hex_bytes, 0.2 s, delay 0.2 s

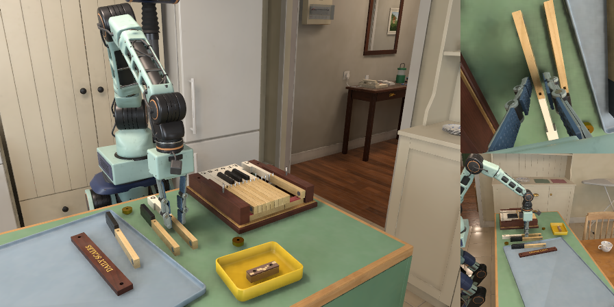R -142 441 793, 0 100 1, -84 1 -54, 25. Base. Camera 472, 0 32 95, 100 0 0

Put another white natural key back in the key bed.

7FE8018067FF7FC81DFFF800800800
